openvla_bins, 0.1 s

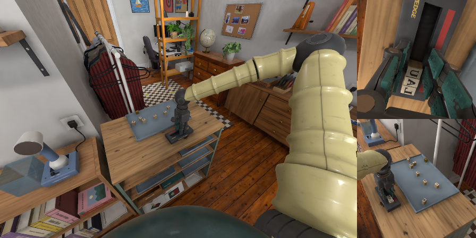R 15 65 785, -3 76 65, -55 -55 63, 31. Camera 612, 0 -75 -66

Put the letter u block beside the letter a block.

128 128 128 128 128 128 70
